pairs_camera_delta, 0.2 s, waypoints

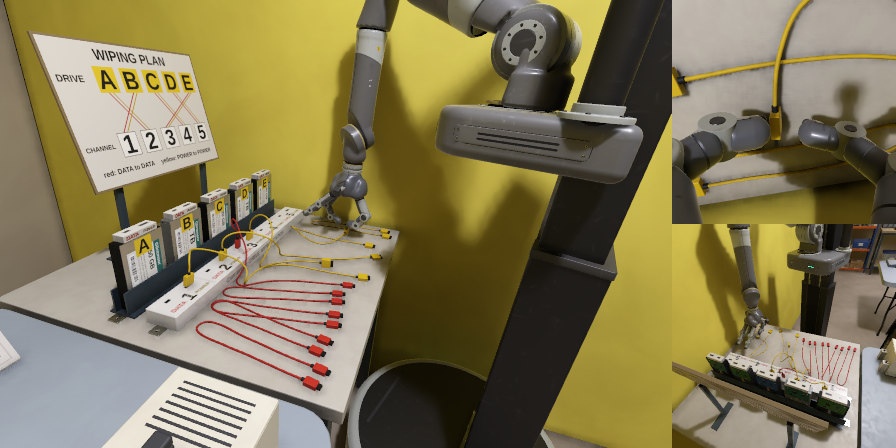R 25 2 1062, -13 90 41, -87 -30 39, 21, tips 0 -23 158, 30 125 157, 0 21 160, -30 124 157. Base. Camera 454, 8 -92 -39

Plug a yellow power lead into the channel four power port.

position x=+2 y=-6 z=-3 rotation rx=-0.1 ry=+0.0 rz=-0.1 grip=+1 thumb thumb_x=+0 thumb_y=+0 thumb_z=+0 index index_x=+0 index_y=+0 index_z=+0 middle middle_x=+0 middle_y=+0 middle_z=+0 ring ring_x=+0 ring_y=+0 ring_z=+0 | base forward=+0 left=+0 turn_left=+0.0
